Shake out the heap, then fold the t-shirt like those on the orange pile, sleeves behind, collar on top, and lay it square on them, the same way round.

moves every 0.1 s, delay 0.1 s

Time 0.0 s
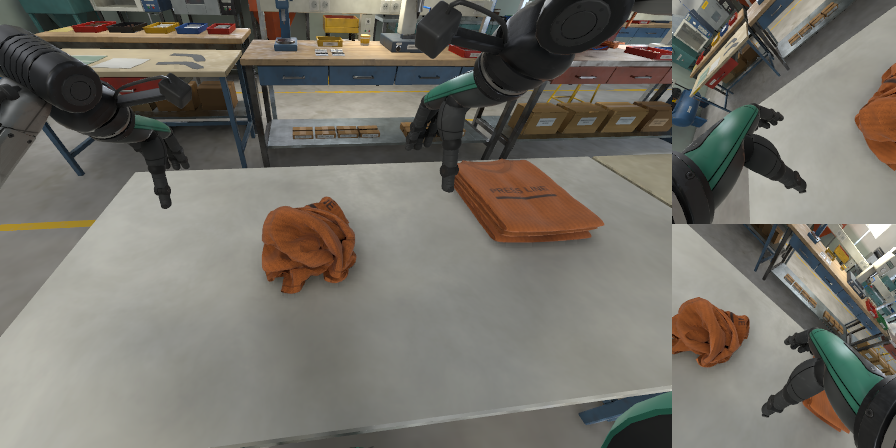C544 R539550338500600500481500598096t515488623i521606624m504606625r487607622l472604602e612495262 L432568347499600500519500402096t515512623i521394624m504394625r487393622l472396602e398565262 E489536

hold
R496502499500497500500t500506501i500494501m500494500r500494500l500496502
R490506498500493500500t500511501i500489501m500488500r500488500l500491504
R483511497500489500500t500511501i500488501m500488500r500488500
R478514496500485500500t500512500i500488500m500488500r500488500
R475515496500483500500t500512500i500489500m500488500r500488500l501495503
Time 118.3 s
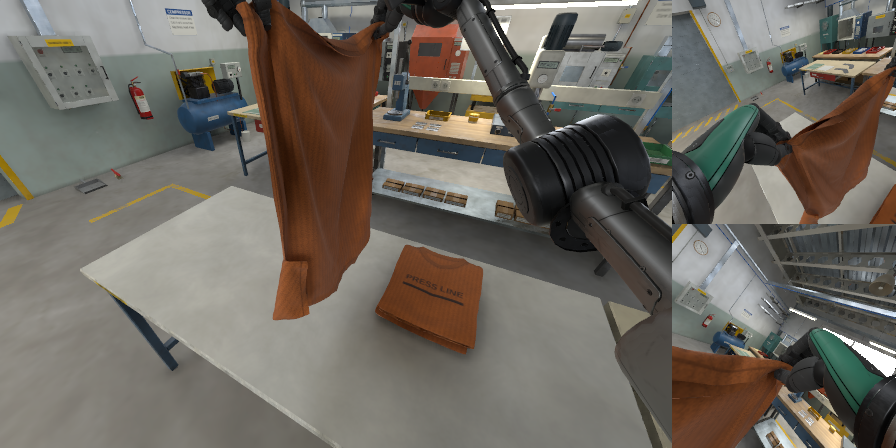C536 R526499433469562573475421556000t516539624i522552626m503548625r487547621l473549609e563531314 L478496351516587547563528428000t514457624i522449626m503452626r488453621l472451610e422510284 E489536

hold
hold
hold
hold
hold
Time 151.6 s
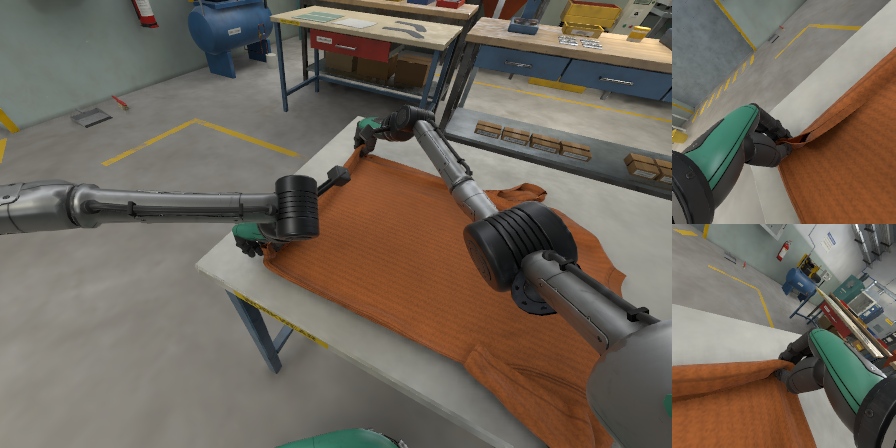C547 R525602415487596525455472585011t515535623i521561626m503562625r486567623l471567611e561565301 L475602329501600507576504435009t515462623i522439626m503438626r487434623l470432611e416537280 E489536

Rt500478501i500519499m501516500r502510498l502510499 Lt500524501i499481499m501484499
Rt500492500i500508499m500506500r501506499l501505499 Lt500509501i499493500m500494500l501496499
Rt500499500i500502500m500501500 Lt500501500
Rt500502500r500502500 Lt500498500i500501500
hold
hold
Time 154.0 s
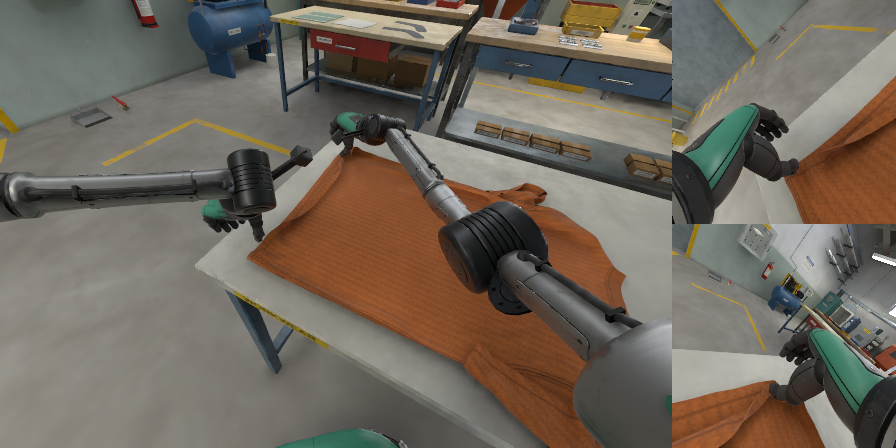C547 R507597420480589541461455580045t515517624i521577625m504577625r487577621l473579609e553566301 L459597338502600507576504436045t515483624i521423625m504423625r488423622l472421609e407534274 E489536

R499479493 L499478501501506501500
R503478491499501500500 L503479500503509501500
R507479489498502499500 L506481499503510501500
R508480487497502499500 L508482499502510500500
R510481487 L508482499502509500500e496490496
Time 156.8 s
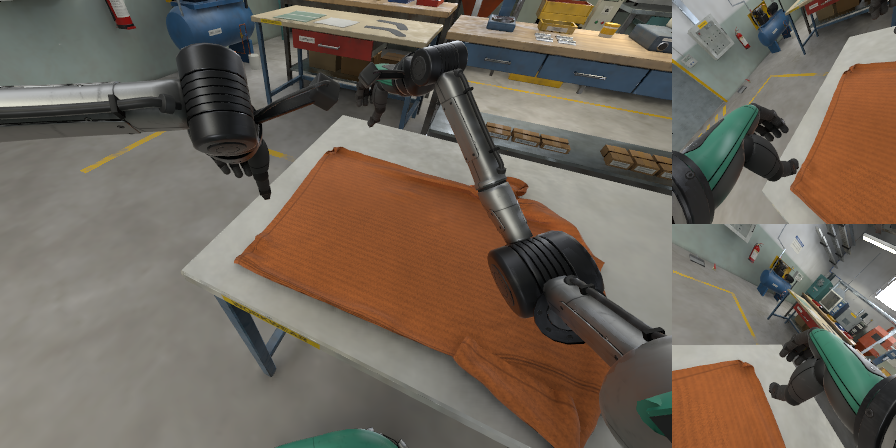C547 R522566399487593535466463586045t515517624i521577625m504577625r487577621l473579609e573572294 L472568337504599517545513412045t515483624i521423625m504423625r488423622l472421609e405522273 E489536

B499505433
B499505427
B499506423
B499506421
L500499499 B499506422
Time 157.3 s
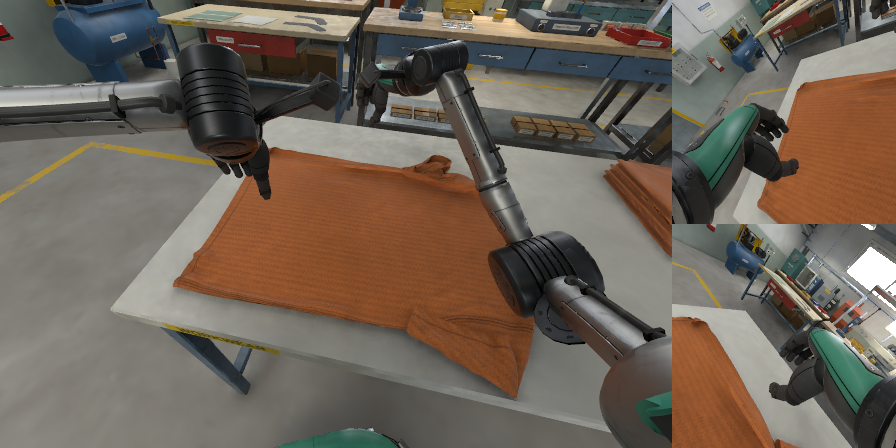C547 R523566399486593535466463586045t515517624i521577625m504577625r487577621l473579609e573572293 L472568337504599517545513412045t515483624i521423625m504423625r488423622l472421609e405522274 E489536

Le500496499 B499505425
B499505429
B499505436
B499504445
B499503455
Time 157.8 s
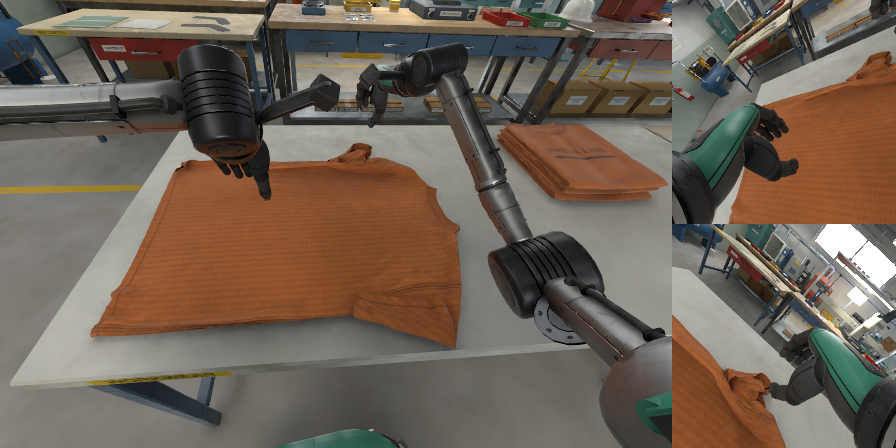C547 R522566399486593535466463586045t515517624i521577625m504577625r487577621l473579609e572572294 L472568337504599517545513412045t515483624i521423625m504423625r488423622l472421609e404521273 E489536

B500503467
B500502479
hold
hold
R501499499t500499500i500501500m500501500r500501500l500501500 L498499499t500501500r500499500l500499500 B500500500
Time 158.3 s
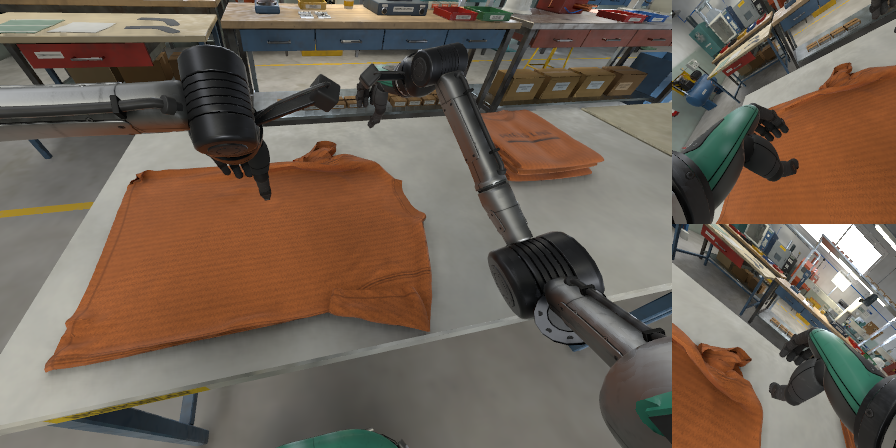C547 R522566399486593535466463586045t515517624i521577625m504577625r487577621l473579609e571572296 L472569337504599517545513412045t515483624i521423625m504423625r488423622l472421609e404521271 E489536

R508497495499500500500t500493500i500506500m500506500r500507500l500504500 L489498495500502501500t500506500i500494500m500494500r500494500l501496500
R516494490498500499500t500488500i500512500m500512500r500512500l500509500 L479496491499504501500t500512500i500488500m500488500r500488500l501491500
R524491485497500499500t500489500r500511500l500509500 L467494487499506501500t500511500l501492500
R529490481497500499500 L459493484499508502500i500493500l500495500
R531489480496500498500 L456493482499509502500l500498500e466501456
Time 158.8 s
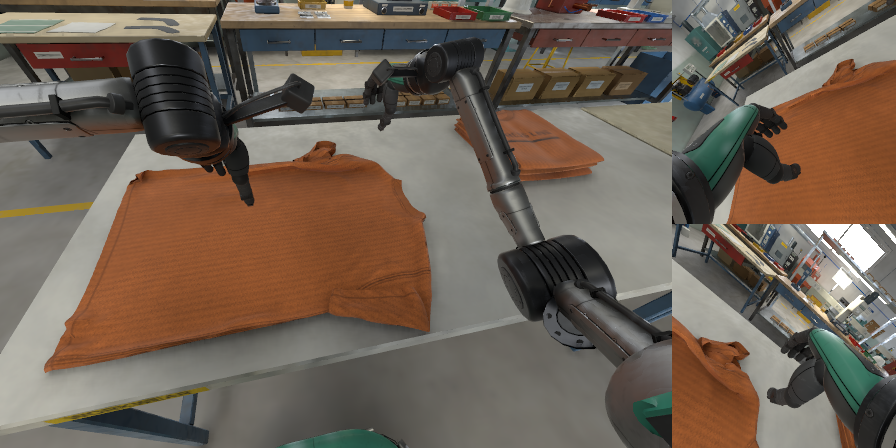C547 R530564394487594532466465587067t515506624i521588625m504588625r487589622l472589609e577573293 L461567332503599516539513409067t515494624i521412625m504412626r488412622l473411609e392522260 E489536

R532489480496500498500i500501500l500502499 L457493482498508502500l499497499
R532489480496500498500 L457493482498508502500
R531490481496500499500 L456493482498508502500
R531489481496500499500 L456493482498508502500
R532489481495500498500 L456493482498508502500
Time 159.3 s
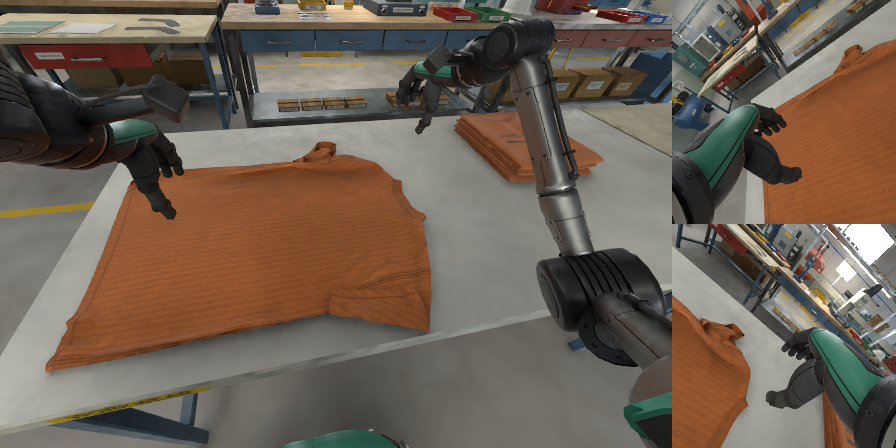C547 R547559384490596526465472589070t515504624i521589625m504589625r487590621l473588609e588572289 L438564323502599512524512404069t515496624i521411625m504411625r488411622l473410609e378526234 E489536

R532490480495499498500 L456493483499508502500
R532489481496499498500 L456493483499508502500
R531489481496500498500 L457493482498508502500
R530490481496500499500 L458493483498508502500
R525492484497500499500 L465494486499507502500
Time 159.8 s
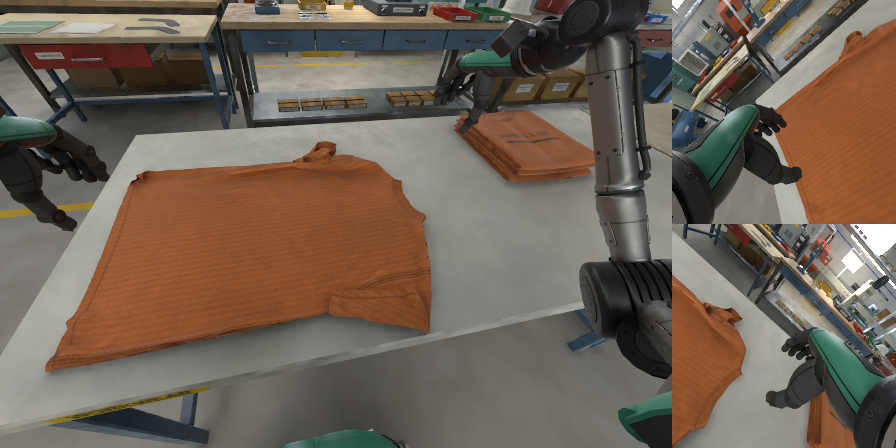C547 R564553373493598519464479591070t515504624i521589625m504589625r487590621l473588609e598569285 L415560314501600510509510401069t515496624i521411625m504411625r488411622l473410609e374531211 E489536

R518494489497500499500 L475496490499505501500
R510497495 L487498495
hold
hold
hold
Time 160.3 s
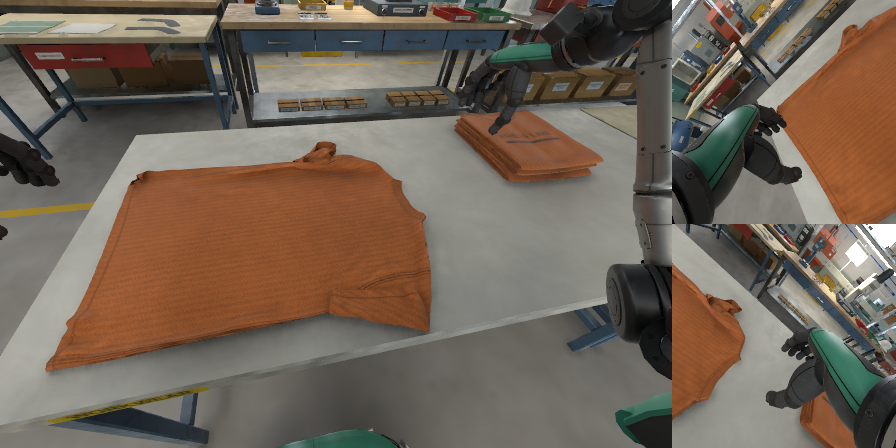C547 R570551369493598516464483592070t515504624i521589625m504589625r487590621l473588609e600568283 L406559310500600509503509400069t515496624i521411625m504411625r488411622l473410609e375533205 E489536

E502500
E516499
E535498
E548497
E542498
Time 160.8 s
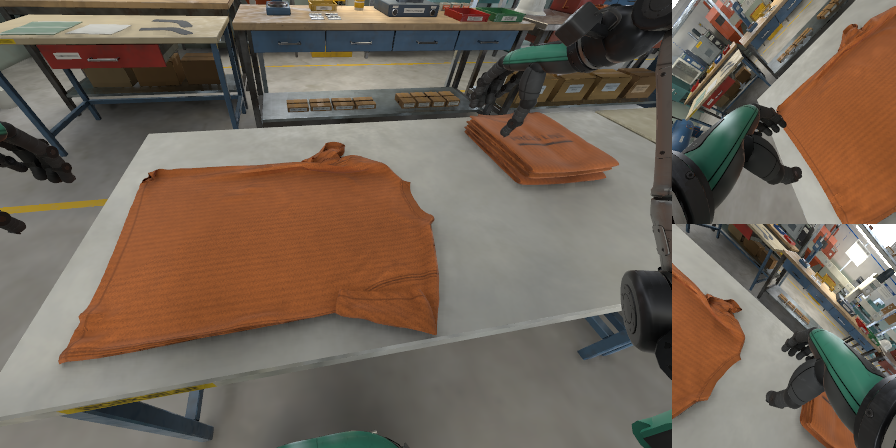C547 R581551363495598516471483594070t515504624i521589625m504589625r487590621l473588609e604568275 L413559317501600509495509401069t515496624i521411625m504411625r488411622l473410609e373533215 E493536

hold
hold
hold
hold
hold
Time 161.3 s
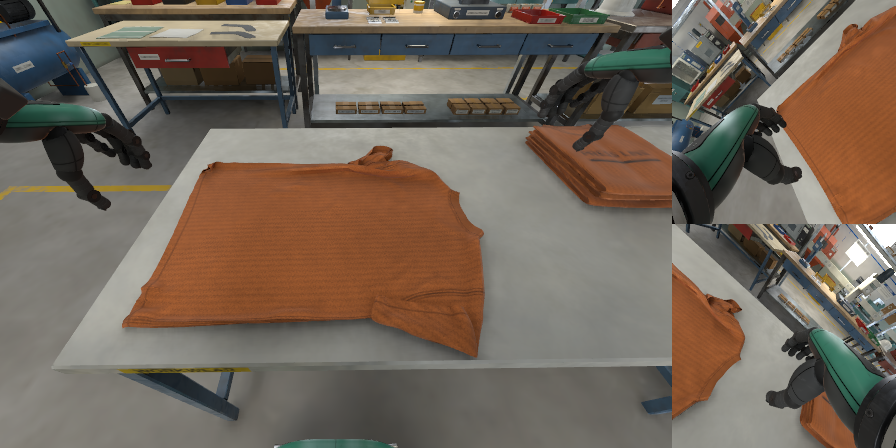C547 R596551353497598517482483597070t515504624i521589625m504589625r487590621l473588609e609568263 L424559327502600509484509402069t515496624i521411625m504411625r488411622l473410609e373533230 E500536

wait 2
B495503501
B484509502
B472515503
L496498494501500500500 B464519503
B462520504
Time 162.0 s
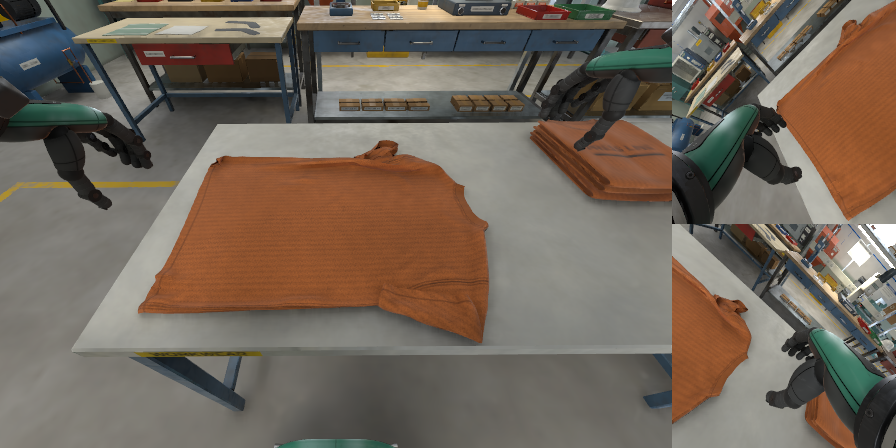C547 R596551353497599517482483597070t515504624i521589625m504589625r487590621l473588609e609568263 L424559327502600509483509402069t515496624i521411625m504411625r488411622l473410609e373533230 E500536

B467518504
B479511502
hold
L504501505
hold
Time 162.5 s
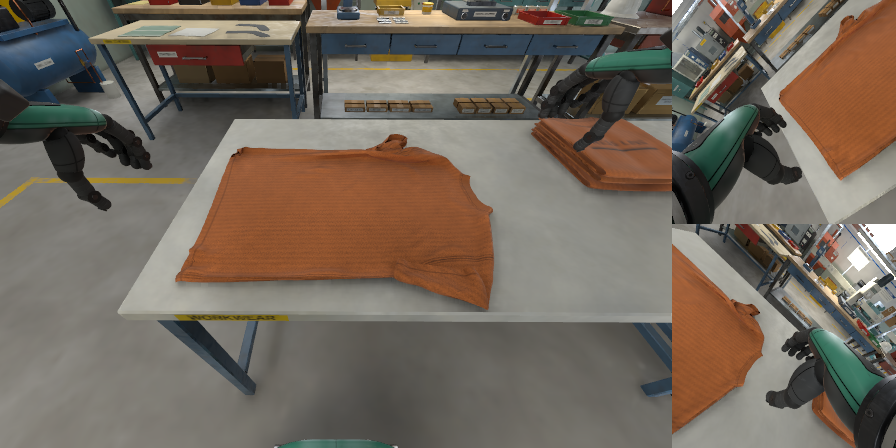C547 R596551353497598517482483597070t515504624i521589625m504589625r487590621l473588609e609568263 L424559327502600509483509402069t515496624i521411625m504411625r488411622l473410609e373533230 E500536

hold
hold
hold
hold
hold
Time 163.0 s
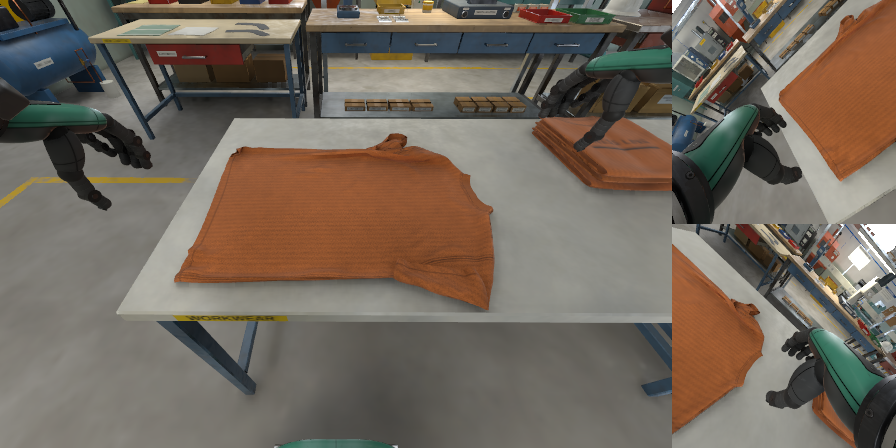C547 R596551353497598517482483597070t515504624i521589625m504589625r487590621l473588609e609568263 L424559327502600509483509402069t515496624i521411625m504411625r488411622l473410609e373533230 E500536

hold
hold
hold
R500495499e501495498 L500495499e500496499
R500487499e502486496 L500488499e500488498
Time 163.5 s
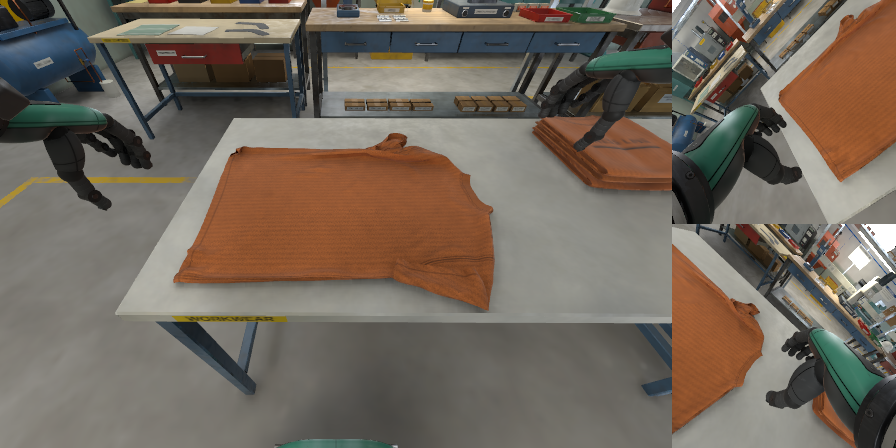C547 R596551353497599517482483597070t515504624i521589625m504589625r487590621l473588609e609568263 L424559327502600509483509402069t515496624i521411625m504411625r488411622l473410609e373533230 E500536

R500478498501500500500e502476494 L500479499501500500500e500479497
R500473498e501471494 L500474498e501475498
R500471499e501470496 L501471498e501475499
R500476500e500473497 L501476500e501477500
R500481501e499477496 L500481501e501479499
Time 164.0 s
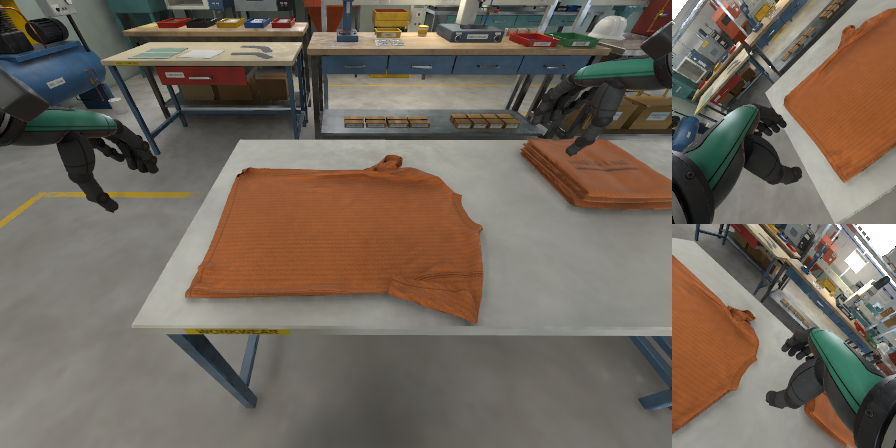C544 R596550358497598518482482597070t515504624i521589625m504589625r487590621l473588609e610566267 L424558332502600510483510402069t515496624i521411625m504411625r488411622l473410609e373533236 E500536

R500483501e498479495 L500483501e501481499
R500482500e498478496 L500482500e501483500
R500481500e499477496 L500482500e501485501
R500482501e499477496 L500482500e501485501
R500487501e499479494 L500486501e501484500
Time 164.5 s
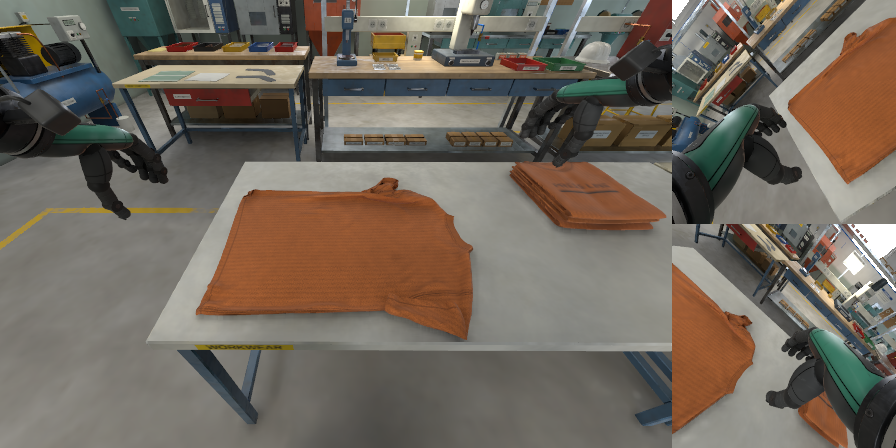C541 R596553363497598518482482597070t515504624i521589625m504589625r487590621l473588609e609566270 L424561337501600510483510402069t515496624i521411625m504411625r488411622l473410609e374537241 E500536

R499495501499500500500e499486495 L500494501499500499500e501489499
Le500497499
hold
hold
hold
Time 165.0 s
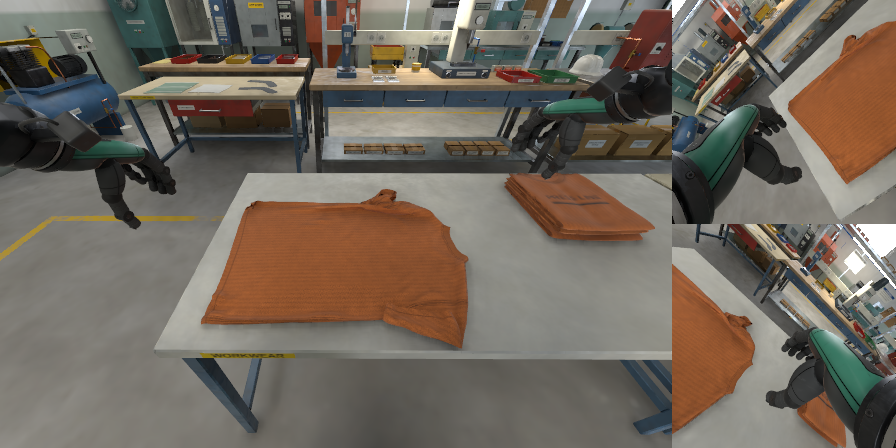C540 R596557365497599517482483597070t515504624i521589625m504589625r487590621l473588609e609567270 L424564339502600509483509402069t515496624i521411625m504411625r488411622l473410609e374539242 E500536

R495504493t500503500i500499500m500499500r500499500l499501500 L501504498500499501500t500498500i500501500m500501500l499500500
R489511486500501500500t500506500i500495500m500495500r500495500l499498500 L503511497t500494500i500507500m500505500r500506500l500504500
R484518481499503500500t500506500 L504518495500498500500i500505500r500509500l500503500
R480522479499503500500t500506500i500495500m500495500r500495500l500497500 L505522495t500494500i500505500m500505500r500504500l500501499
R478525477499503500500t500505500i500495500m500495500r500495500l500497500 L505523495500498500500t500495500i500505500m500505500r500504500l499498499
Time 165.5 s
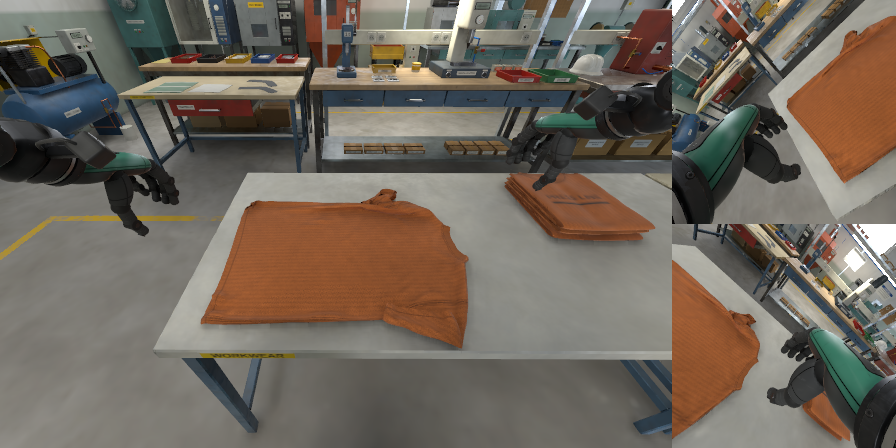C540 R590564358497599516485483598059t515510624i521584625m504584625r487585621l473586610e610573263 L425571338501600508486509401059t515490624i521416625m504416626r488418622l473417611e373538240 E500536

R478525476499503500500t499500500i500499500m500499500r500495500l500496500 L505523495499497500500t500496500i500502500m500501500l499500498
R478524477498503500500t500511500i500494500m500497500 L505523494499497500500t501482498i500510499m500505499l499501498
R478525477498503500500t500501500i500498500l500500499 L506524494500497500500t500498500i500502500m500501500l499497498
R478526477498503500500t501509500i500495500m500497500l500500499 L506524495500497500500t501486498i500509499m500506499l500500499
R479526477498503500500t500497500i501500500 L506524495499497500500t499508501i500497500m500500501
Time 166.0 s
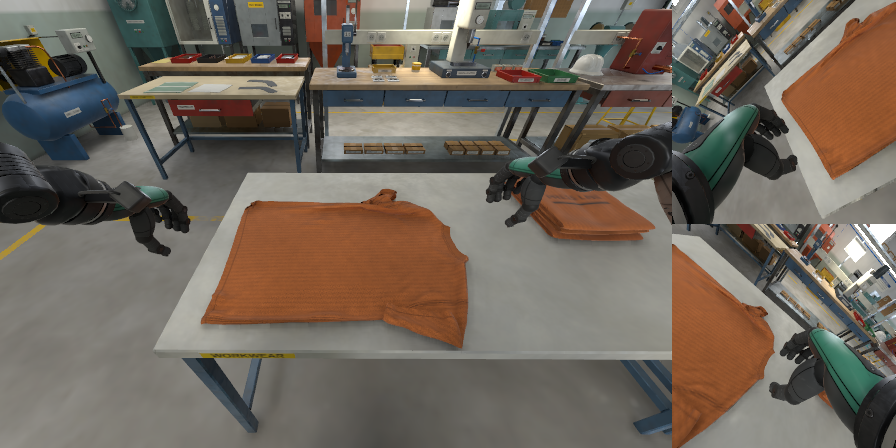C540 R578577346499599515491485598047t515517624i521579625m504580625r487580621l473582609e610582252 L428584335501600508491508401042t515479624i521424625m504421625r488419622l472416609e373539239 E500536

R479526478498503500500 L505525495499497500500i500497500
R479527479498503500500i500501500 L505526495500497500500m500498500
R480528479498504500500l500500501 L506526495500497500500t500504500
R481529480498504500500 L506527495499497500500
R482531482499504500500 L505528496499497500500
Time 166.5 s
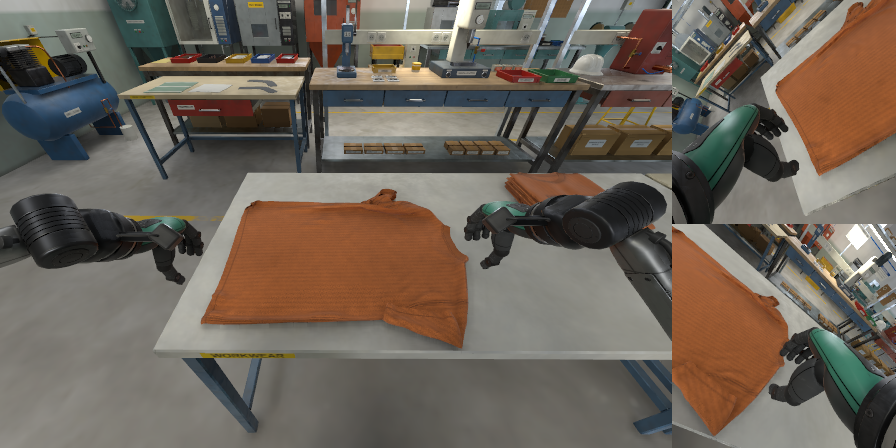C540 R567592335499599512498488599049t515515624i521579625m504579625r487580621l473582609e607589241 L431598332500600506496506400050t515486624i521421625m504421625r488419622l473418609e374543241 E500536

R482532484499503500500 L505530496499497500500
R483533484 L505530496
R484534485 L505530495500499501500
R484534486 L505531495
R485535486 L505532496
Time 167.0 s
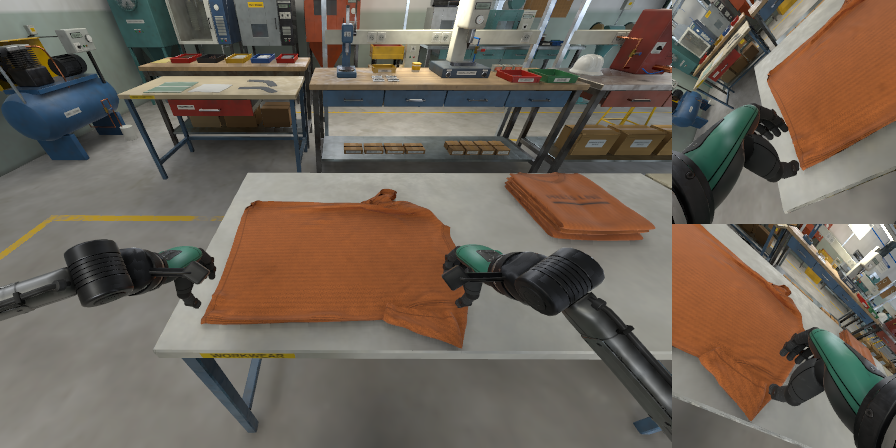C540 R558610326500599511500489599049t515515624i521579625m504579625r487580621l473582610e603594230 L434614330499600505499505400050t515486624i521421625m504420625r488419622l473418609e375549243 E500536

R486536488 L505532497
R488536490 L504531497
R492530493500501500500 L504526497
R497522496 L502519498
R499511498 L501510499
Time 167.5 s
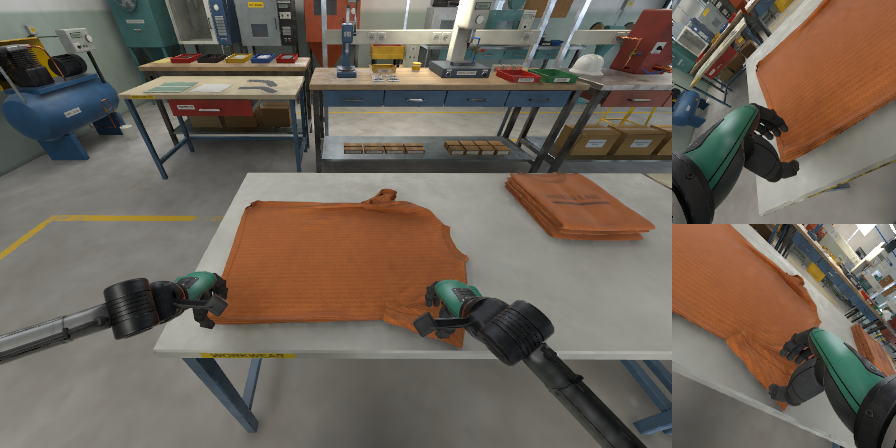C540 R553627322500599511501489599049t515515624i521579625m504579625r487580621l473582610e599596221 L436629328499600505499505400050t515486624i521421625m504420625r488419622l473418609e377555245 E500536

R500503500
hold
hold
R500501500 L500500500
R500505500 L500505500
R500510500 L500510500
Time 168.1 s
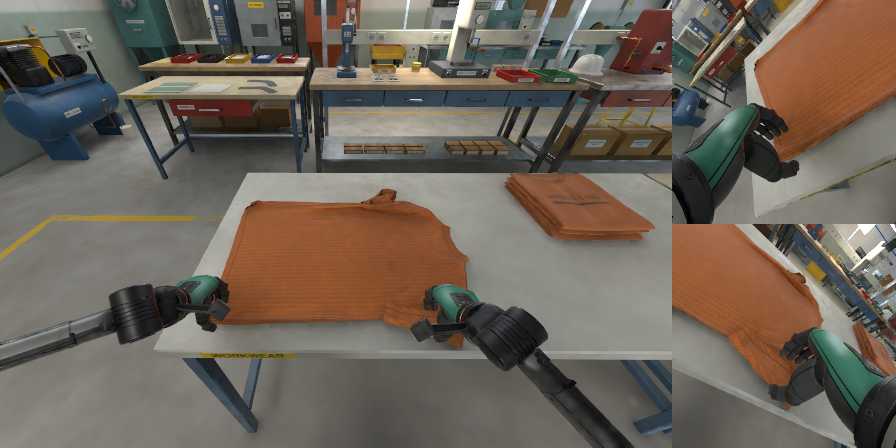C540 R553629322500599511501489599049t515515624i521579625m504579625r487580621l473582610e599597221 L436631328499600505499505400050t515486624i521421625m504420625r488419622l473418609e377556245 E500536

R500513500 L500512500
R500512500 L499511500
R500508500 L500508500
R500504500 L500504500
R500503500 L500503500
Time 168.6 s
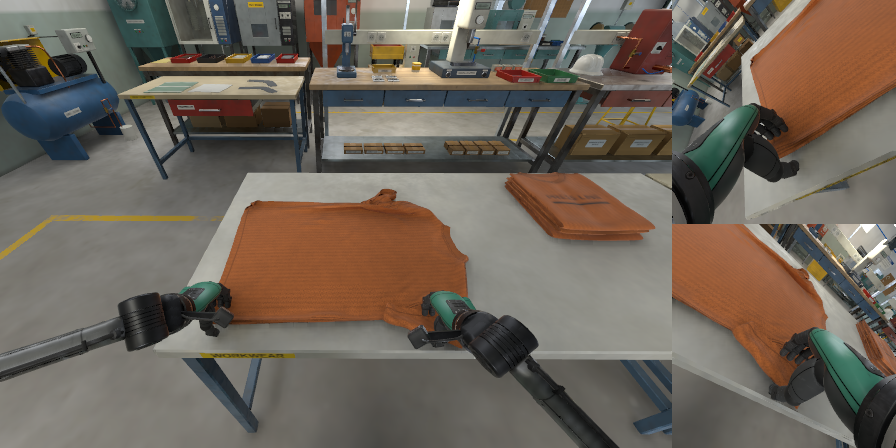C540 R553634322500599511501489599049t515515624i521579625m504579625r487580621l473582610e598597220 L436636328499600505499505400050t515486624i521421625m504420625r488419622l473418609e378559246 E500536

R500503500 L500502500
R500503500 L500503500
R500502501
R500502501
R500502501
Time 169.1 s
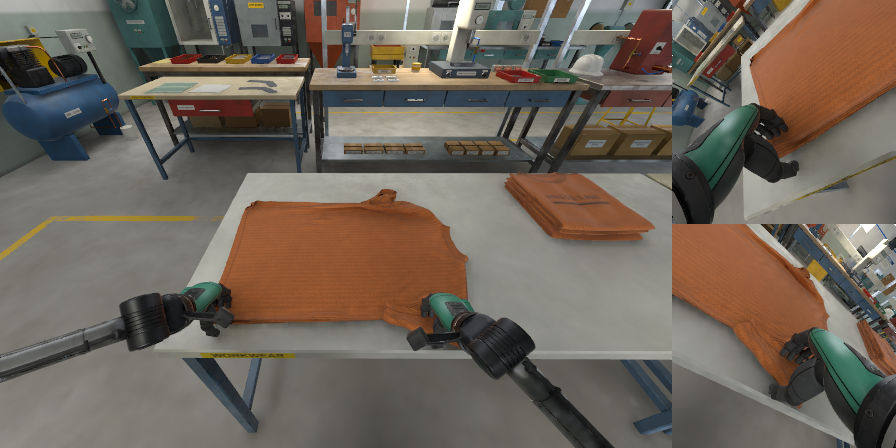C540 R553635322500599511501489599049t515515624i521579625m504579625r487580621l473582610e598597220 L436636329499600505499505400050t514486624i521421625m504420625r488419622l473418609e378559246 E500536

R500503501
L500502500
R500503500 Lt501500500
Lt501500501
Lt502500501
hold
Rt500499501
hold
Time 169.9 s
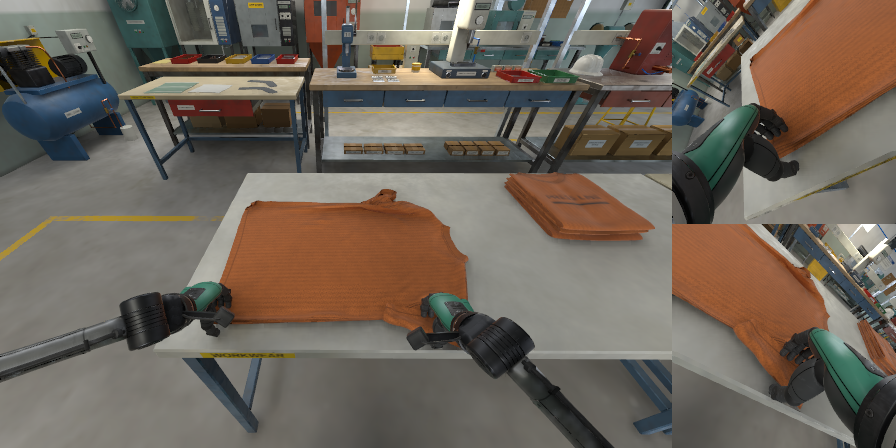C540 R553635322500599511501489599049t515515625i521579625m504579625r487580621l473582610e598597220 L436636329499600505499505400050t515486625i521421625m504420625r488419622l473418609e378559246 E500536

Rt500502500i500497500m500497500r500497500l500499500 Lt501497500i500503500m500502500r500503500l500504500
R500503501t500505500i500495500m500495500r500495500l500497500 L500503501t501495499i500505500m500505500r500505500l500506500
R500502502i500495500r500495500 L500502503r500505500l500506500
R500502503i500495500m500495500r500495500l500497500 L500502504t501495500i500505500m500505500r500505500l500506500
R500502504t500505500i500495500m500495500r500495500l500497500 L500502504t500496500i500504500m500504500r500506500l500505500
R501502504t500505500i500495500m500495500r500495500l500497500 L500502504t500496500i500504500m500504500r500506500l500505500
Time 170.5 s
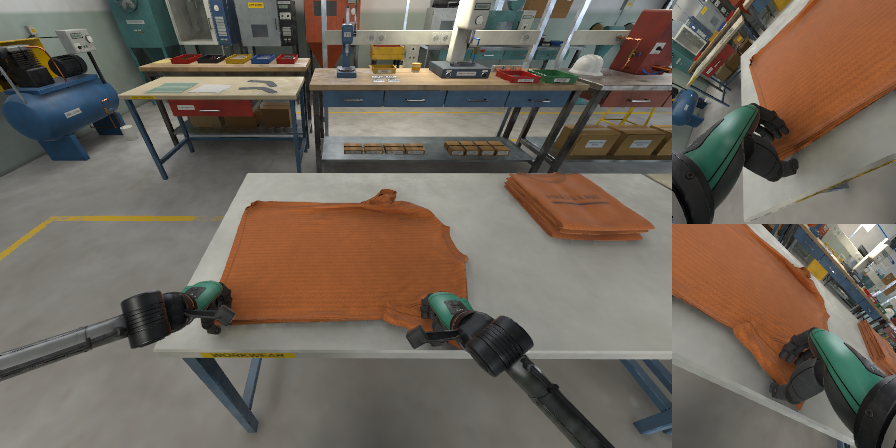C540 R553635323500599511501489599039t515518625i521572625m504572625r487573622l473578610e597598221 L436636330499600505499505400041t515484624i521428625m504427625r488427622l473427609e378559247 E500536

R501502503t500505500i500495500m500495500r500495500l500497500 L499502504t500495500i500504500m500504500r500506500l500505500
R500502503t500505500i500495500m500495500r500495500l500497500 L499502504t500495500i500504500m500504500r500506500l500505500
R500502503t500505500i500495500m500495500r500495500l500497500 L499502504t500495500i500504500m500504500r500506500l500505500
R500503503t500506500i500495500m500495500r500495500l500497500 L500502504t500494500i500504500m500504500r500506500l500505500
R500503503t500506500i500495500m500495500r500495500l500496500 L500502504t500494500i500504500m500504500r500506500l500505500
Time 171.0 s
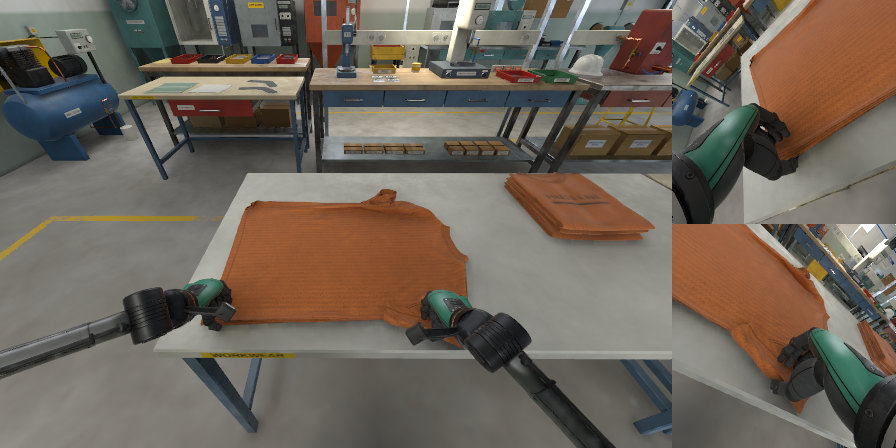C540 R553635324500599511501489599026t515523625i521564626m504565625r487565622l473574610e597598222 L436636331499600505499505400032t515481625i521434625m504433625r488436622l473434609e379560248 E500536

R500502503t500506500i500494500m500495500r500495500l500496500 L500502504t500494500i500504500m500504500r500506500l500504500
R500502503t500507500i500494500m500495500r500495500l500496500 L499502504t501493500i500504500m500504500r500506500l500504500
R500502503t500507500i500494500m500495500r500495500l500496500 L499502504t501493500i500504500m500504500r500506499l500504500
R500503503t500507500i500494500m500495500r500495500l500495500 L500502504t500493499i500504500m500505500r500506499l500504500
R500502503t500507500i500494500m500495500r500495500l500495500 L500502504t500492499i500505500m500505500r500506500l500505500
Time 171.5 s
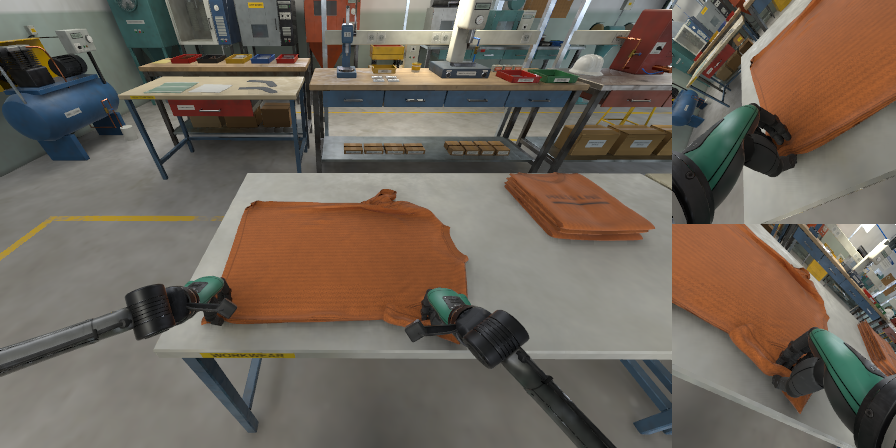C540 R553636326500599511501489599010t515532625i521556626m504558625r487558622l473567610e597598223 L436636333499600505499505400019t515474625i521440625m504439625r488445621l472441609e379561248 E500536

R500502502t500507499i500493499m500495500r500495500l500494500 Lt500493500i500505500m500505500l500505500
R500503501t500508499i500493499m500495500r500495500l500494500 L500502502i500505500m500505500r500505500l500505500
Rt500508499i500493498m500494499r500495500l500494500 Lt500495500i500505500m500505500r500504500l500505500
R500503500t500504499m500494499r500494500l500494500 Lt500493500i500505500m500505500l500505500
Rt500513496i499493498m500496498l500492500 Lt500493500i500505500m500505500r500502500l500504500
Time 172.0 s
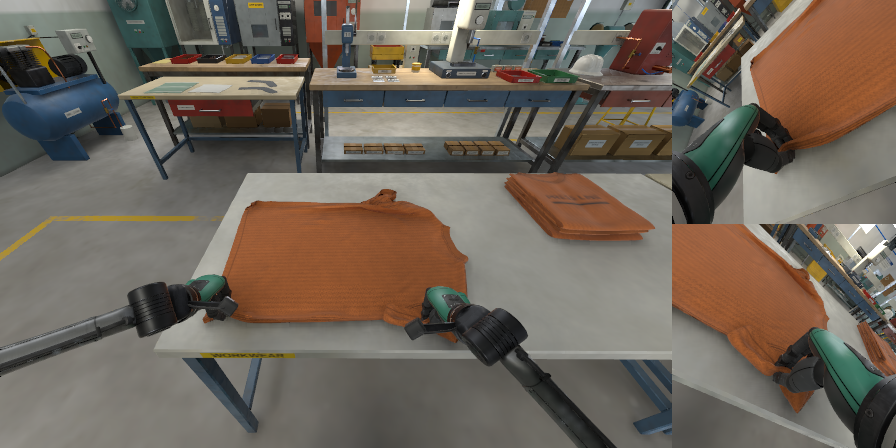C540 R553635326500599512501488599003t515534626i521551626m504553626r487550622l473558610e597598223 L436636334499600506499506400005t515466625i521447626m504447625r488452622l472449609e379561249 E500536

Rt502530487i498484493m500492495l500491500 Lt500493500i500506499m500505500
Rt505545476i497476488m501488493 L499503500t500491499i500506498m500506500
Rt506549471i497474486m501486493 Lt500489499
R500504500 Lt502477492i499511496m501506497
Rm499487493 Lt505461482i497520491m501510494
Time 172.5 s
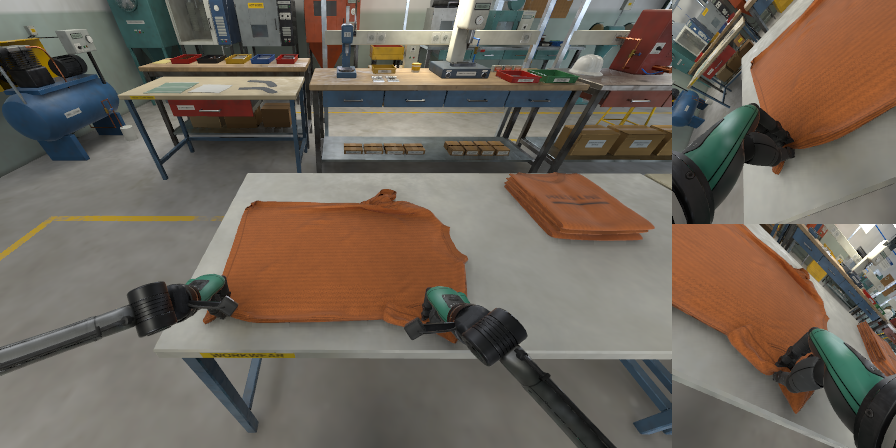C540 R553636326500599512501488599000t516536625i521551626m504552626r487547622l473549610e596599223 L436635334499600506499506400000t515464627i522449626m504450627r488453622l472451609e379561249 E500536

Lt507450469i496528485m502515491
Ri496473485m501486492 Li495527485
Lt507451470
hold
hold
hold
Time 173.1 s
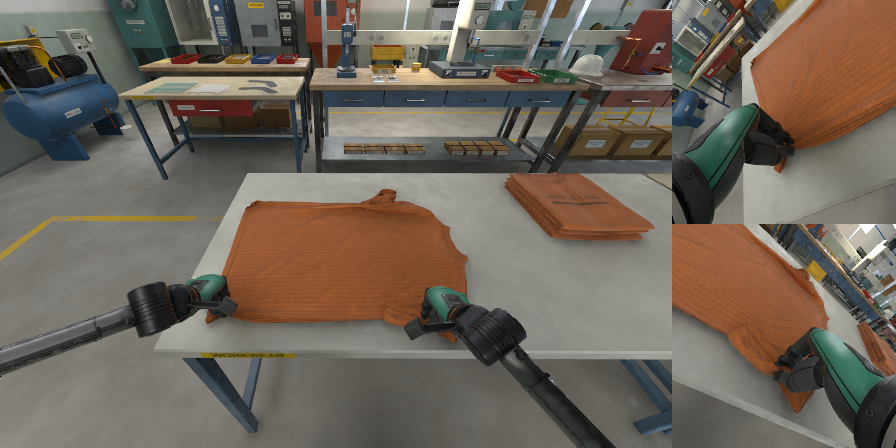C540 R553636327500599512501488599000t516536625i522551626m503552625r487547622l473549610e597599223 L436636334499600506499506400000t515462626i522449626m503452626r488453622l472451609e379561249 E500536

R500498500m502486493 L499499500
R500492501 L499495501500500500500
R500484504499500500500t506548471i496472485 L500489502
R500479506 L500485503
R500478508 L500484505
R500479510499500500500m504486493 L499484506501499499500
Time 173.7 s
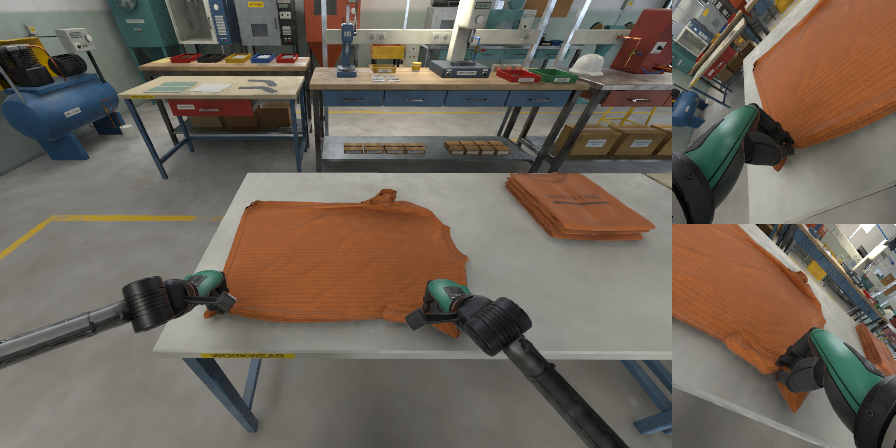C540 R553629328500599511501489599000t515536625i521551626m501551625r487547622l473549610e597598227 L436631334500600506499506400000t515462626i522449626m503452625r488453622l472451609e379559248 E500536

R500480512t507549471 L500485507
R500481513499499500500 L500486508
R500483515498499500500 L500488510499500500500
R500484517497500500500 L500489512498500500500
R500485518497500500500m502485492 L500490513498500500500
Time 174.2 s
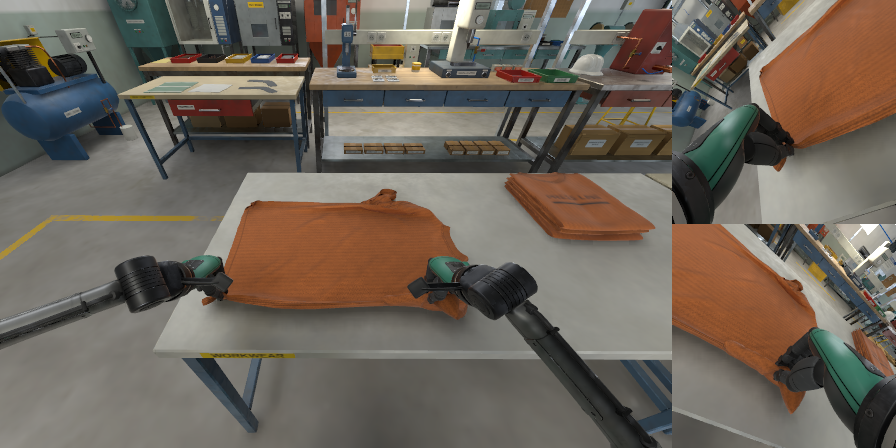C540 R553619335500600508500492600000t516537625i521552626m503552626r487547622l473549610e596598239 L436624339500600506500506400000t515462626i522449626m503452625r488453622l472451609e379558251 E500536

R500487519497500500500 L500490514498500500500
R500488520498500500500 L500491515498500500500
R500489521498500500500 L500492515
R500490521498500500500 L500493515499500500500
R500491522498500500500 L499494516498500500500
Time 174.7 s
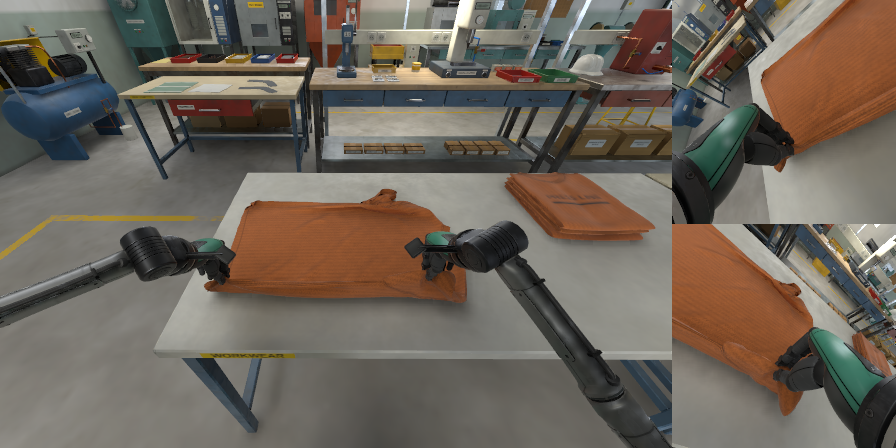C540 R553612345500600503500497600000t516537625i521552626m505552626r487547622l473549610e592597252 L436619346500600503500503400000t515462626i522449626m503452625r488453622l472451609e382560256 E500536

R500493522498500500500 L500495517
R499496523497500500500 L500496516498500500500
R500498523497500500500 L500498516498500500500
R500500523498500500500 L501500516498500500500
R500504523498500500500 L500502516498500501500
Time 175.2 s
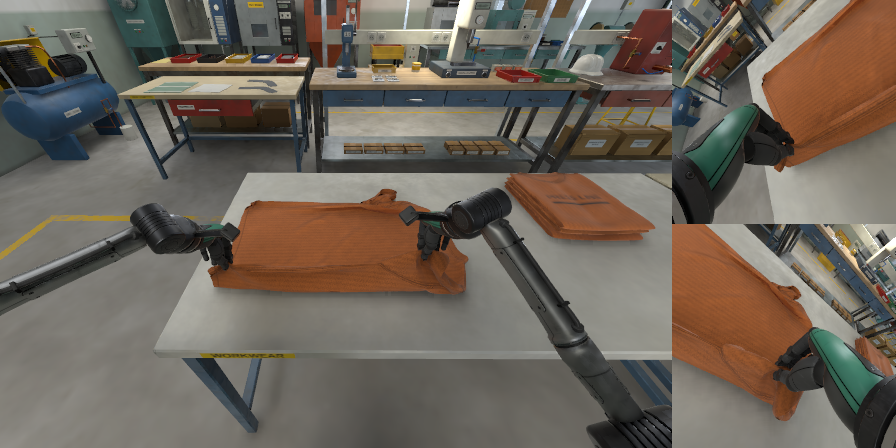C540 R553610357500600498501502600000t516537625i521552626m505552626r487547622l473549610e587593264 L436617355501600499500499400000t515462626i522449626m503452625r488453622l472451609e386563263 E500536

R500506522498500500500 L500504515498500501500
R500507522498500500500 L500505515498500500500
R500508521498500500500 L500505515498500500500
R500510521498500500500 L500506514498500500500
R500511520498500500500 L501507514497500500500
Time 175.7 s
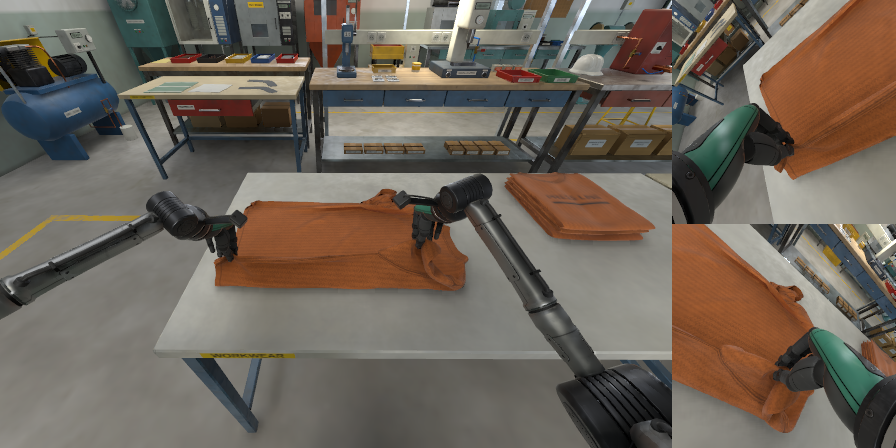C540 R553614369500600493500507600000t516537625i521552626m505551626r487547622l473549610e582589273 L436620363500600494500494400000t515462626i522449626m503452625r488453622l472451609e392565269 E500536

R500511520498500500500 L500508514497500500500
R500512519498500500500 L500509513498500500500e510500512
R500514518498500500500 L500510512498500500500
R499516516498500500500 L500510512498500500500
R500518515498500500500 L500512511498500500500
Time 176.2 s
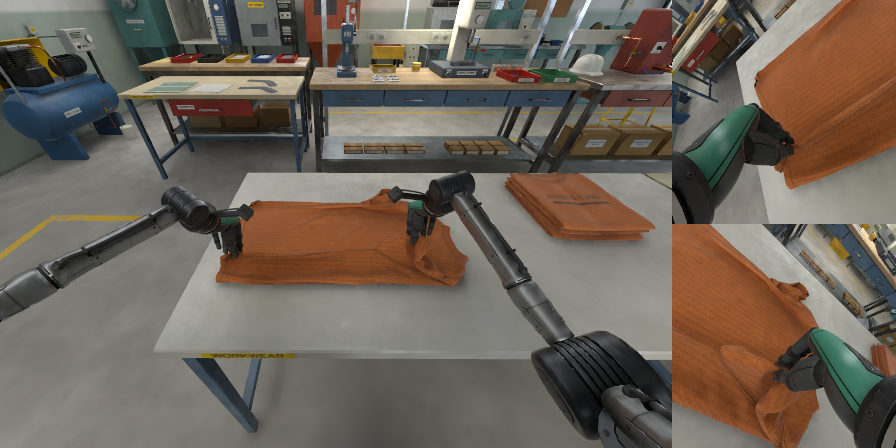C540 R553621379500599488500512599000t516537625i521552626m505551626r487547622l473549610e576585281 L436625370500599489499489401000t515462626i522449626m503452625r488453622l472451609e398566276 E500536

R500518513498500500500 L501512509498500500500
R500515509 L501511506
R499511505 L500508504499500500500
R500506501500500500500 L500505501
L500501500
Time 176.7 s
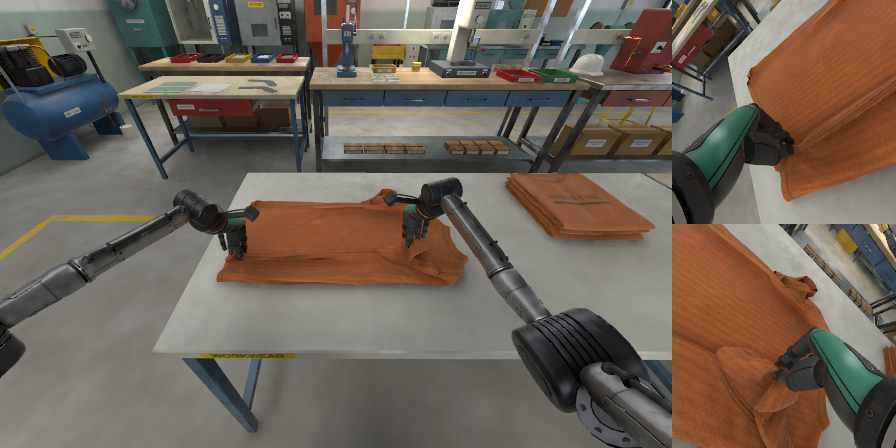C540 R553629384500599485500515599000t516537625i521552626m505551626r487547622l473549610e572582284 L436630374500599486499486401000t515462626i522449626m503452625r488453622l472451609e402568279 E500536

hold
hold
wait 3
R501499503 L500500501
R501499506499500500500 L500500502
R501499510 L500500503
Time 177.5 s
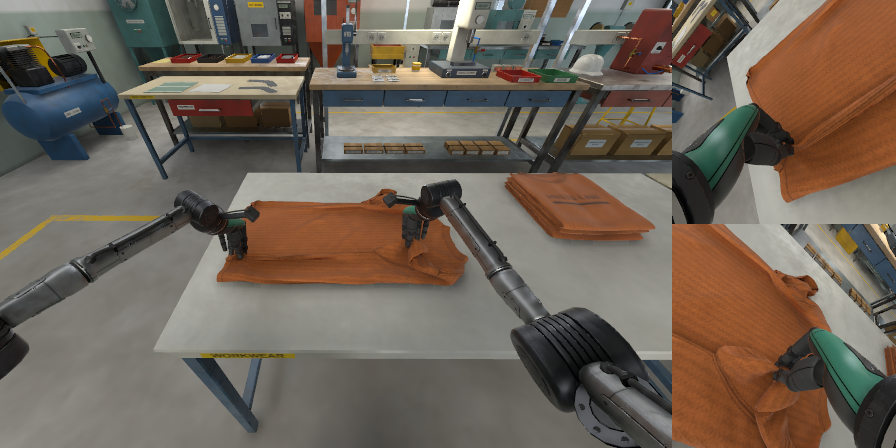C540 R554629385500599485500515599000t516537625i521552626m505551626r487547622l473549610e571581285 L436630374500599486499486401000t515462626i522449626m503452625r488453622l472451609e403568279 E500536

R501499511499501500500 L500500503
R502499512 L501500503
R502499512499500500500 L501500504
R502499512 L500500504500500501500
R502499511 L500500503
